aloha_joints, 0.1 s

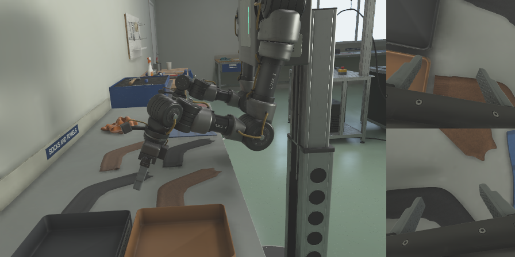R joints -3 2 -7 119 19 -93 -19, 455 -247 936, 39 4 -92, 13 -99 1, 93. L joints 8 -2 15 110 29 -96 -44, 496 371 948, 40 0 -92, -1 -100 0, 93. Torso joints 916. Base. Camera 338 1214 1321, 0 -96 -27, -100 1 -5
[0.145, -0.027, 0.265, 1.917, 0.505, -1.668, -0.775, 0.85, -0.044, 0.027, -0.118, 2.069, 0.335, -1.616, -0.339, 0.85, 0.916, 0.000, 0.000, 0.000]

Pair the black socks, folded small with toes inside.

[0.205, -0.008, 0.224, 1.840, 0.499, -1.660, -0.736, 0.81, 0.006, 0.046, -0.254, 2.023, 0.311, -1.619, -0.226, 0.81, 0.916, 0.000, 0.000, 0.000]
